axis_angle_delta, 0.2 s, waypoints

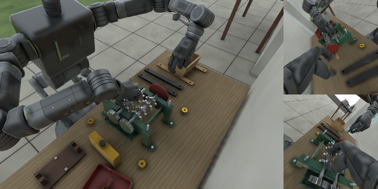R 476 -34 910, 0 2 -100, -1 100 2, 31, tips 15 23 124, 23 70 125, 6 69 126, -10 43 56, -22 42 51. L 540 225 957, -1 -1 -100, -1 100 -1, 37, tips 15 -21 124, 24 -73 125, 6 -72 125, -10 -40 66, -21 -39 59. Base. Camera 781 -344 1455, -39 53 -76, 78 62 3

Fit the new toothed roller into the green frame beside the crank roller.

right position: 0.0 0.0 0.0; rotation: 0.99 -0.11 0.04 0.1; gripper: 1.9; thumb: 0.0 -0.1 0.0; ring: 0.0 -0.1 0.0; little: 0.0 0.0 0.0
left position: 0.0 0.0 0.1; thumb: 0.0 0.0 0.0; index: 0.0 0.0 0.0; middle: 0.0 0.0 0.0; ring: 0.0 0.0 0.0; little: 0.0 0.0 0.0
